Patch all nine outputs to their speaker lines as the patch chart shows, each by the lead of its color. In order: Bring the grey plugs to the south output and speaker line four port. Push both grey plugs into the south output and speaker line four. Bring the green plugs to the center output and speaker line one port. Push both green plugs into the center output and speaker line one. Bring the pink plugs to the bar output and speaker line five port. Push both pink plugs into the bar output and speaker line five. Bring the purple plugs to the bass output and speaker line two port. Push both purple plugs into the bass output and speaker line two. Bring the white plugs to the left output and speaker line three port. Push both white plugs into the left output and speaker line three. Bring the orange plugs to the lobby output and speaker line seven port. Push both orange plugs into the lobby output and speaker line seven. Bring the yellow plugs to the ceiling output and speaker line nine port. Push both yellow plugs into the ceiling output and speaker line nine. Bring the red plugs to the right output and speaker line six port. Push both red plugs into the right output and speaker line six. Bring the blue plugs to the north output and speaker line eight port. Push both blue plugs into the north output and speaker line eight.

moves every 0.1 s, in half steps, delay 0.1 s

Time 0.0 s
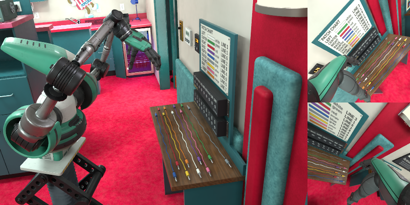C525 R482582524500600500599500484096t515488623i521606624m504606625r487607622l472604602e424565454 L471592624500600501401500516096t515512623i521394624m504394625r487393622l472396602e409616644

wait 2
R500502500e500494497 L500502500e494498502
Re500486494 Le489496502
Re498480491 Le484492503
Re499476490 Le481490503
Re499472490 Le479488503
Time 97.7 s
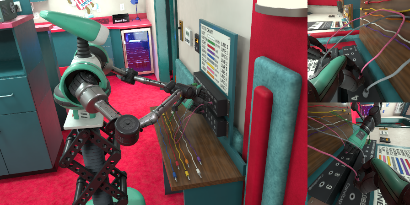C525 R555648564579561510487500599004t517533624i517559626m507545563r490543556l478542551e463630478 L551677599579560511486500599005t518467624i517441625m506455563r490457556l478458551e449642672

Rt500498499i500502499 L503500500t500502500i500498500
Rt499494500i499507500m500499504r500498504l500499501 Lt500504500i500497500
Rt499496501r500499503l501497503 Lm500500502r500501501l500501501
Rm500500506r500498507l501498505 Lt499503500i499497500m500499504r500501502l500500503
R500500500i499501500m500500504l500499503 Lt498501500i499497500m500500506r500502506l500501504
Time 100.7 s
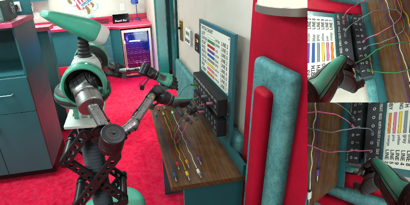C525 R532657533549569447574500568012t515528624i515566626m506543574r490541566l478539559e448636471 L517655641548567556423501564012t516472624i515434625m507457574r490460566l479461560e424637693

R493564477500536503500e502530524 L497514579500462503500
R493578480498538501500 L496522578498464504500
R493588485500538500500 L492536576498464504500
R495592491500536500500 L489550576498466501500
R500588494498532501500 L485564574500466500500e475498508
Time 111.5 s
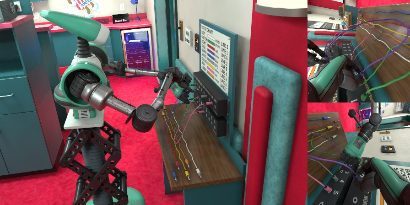C525 R539647608568572509487500599002t515535624i516559626m507545563r490543557l478541551e477634507 L536676632570571507490500599002t515465624i516441625m506455565r490457557l478458552e430635692

hold
hold
hold
R502500499 L502498499500498503500
R504500499500502503500 L504498499
R508498501 L507498499500496503500
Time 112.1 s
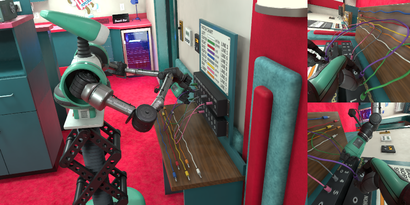C525 R540647608568573509487500599002t515535624i516559626m507544565r490542558l478541552e477634508 L537676632569572508489500599002t515465624i516441625m506455565r490457557l478458552e430635692

R511498501498502504500 L510498499500494506500
R511498501 L513498500
R511498501500502503500 L513498500500496503500
R510498502 L510500499
R510498502 L508500501
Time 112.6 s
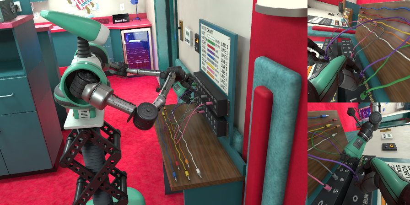C525 R543647608566575507489501599002t515535624i516559626m507544565r490542558l478541552e479633510 L540676632566574510485500599002t515465624i516441625m506455565r490457557l478458552e433636690

R508498501 L507498502
R506500500 L507498502
hold
R502500499
hold
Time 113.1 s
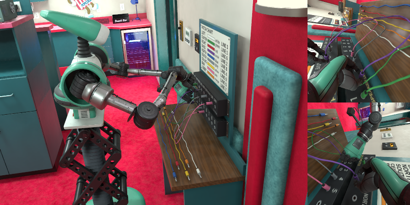C525 R544647608566575507489501599002t515535624i516559625m507544565r490542558l478541552e479632510 L541676632566574510485500599002t515465624i516441625m506455565r490457557l478458552e434636689

hold
hold
hold
R507500502t501507498i501492498m500500501l501500501 L507500499t501493498i501507498l501501501
R514500501t502511497i502488496m499500500l501500500 L514500501t501489496i501511496l501500500
R518500503t502512497i502487496m500500499r500501499 L520500501t502488496i502512496m500500499r500500499
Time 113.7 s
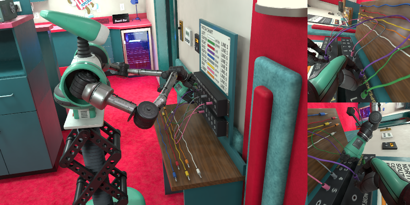C525 R545647609566575507488501599001t515535624i516559625m506544565r490542558l478541553e479632511 L542676632566574510485499599002t515465624i516441625m506455565r490457558l479459552e435636689

R523500502t501514496i502486495l500500499 L521498503t501487496i502513496l500499499
R520500501t501516494i503484494 L520498504t501484495i503516495m500500498
R517502501t501520493i503482493m500501499r500500499 L518500503t501482493i503518493l500500499
Rt502522491i504479491 L514500501t501479492i503521491
Rt500518493i502483493m500500499 Lt501477491i503522490
